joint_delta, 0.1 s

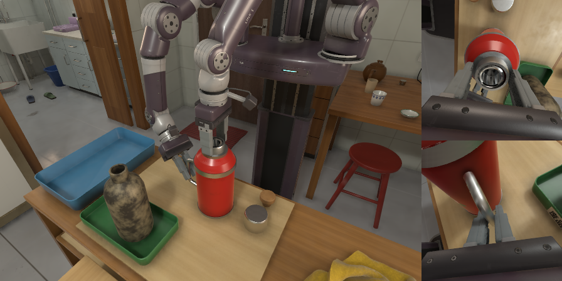R joints 13 64 39 71 90 48 9, 458 -110 95, 23 71 -67, 95 -32 -1, 16. L joints -27 38 27 79 0 37 -62, 457 -15 251, -1 0 -100, 100 2 -1, 63. Torso joints 906. Base. Camera 902 267 627, -68 -45 -57, -54 84 -2

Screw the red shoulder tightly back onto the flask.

R499500500499504499500484 L499501499499500501501516 B500500500
